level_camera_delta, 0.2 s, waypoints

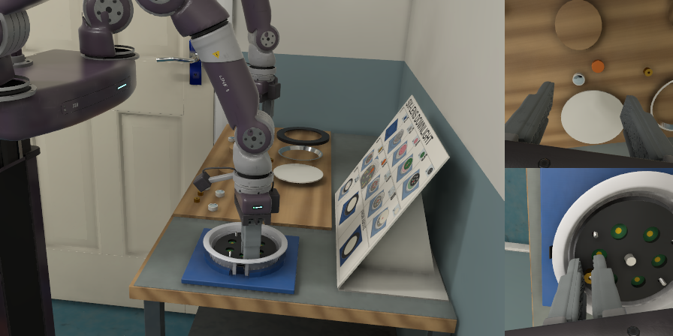R 15 503 894, 0 100 0, -18 0 98, 13. L 34 413 1373, 0 100 -1, 45 1 89, 72. Base. Camera 553, 1 36 93, 100 -4 0

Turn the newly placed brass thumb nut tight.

R500500501500513500494 L500500500500500500500 B500500500
